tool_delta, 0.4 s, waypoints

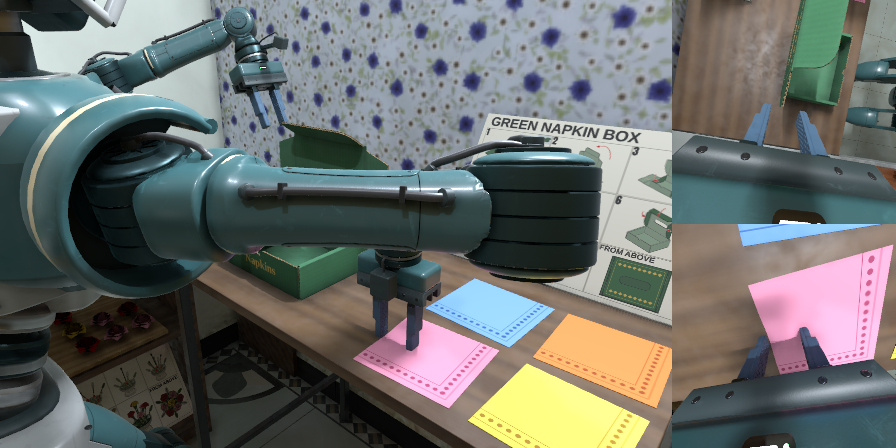R 84 409 596, 2 100 -2, 75 -2 -66, 44. L -134 169 1030, 32 90 -31, -71 1 -71, 37. Base. Camera 421, 0 37 93, 100 1 0

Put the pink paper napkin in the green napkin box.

R499501503500500501481 L500499500 B500500500
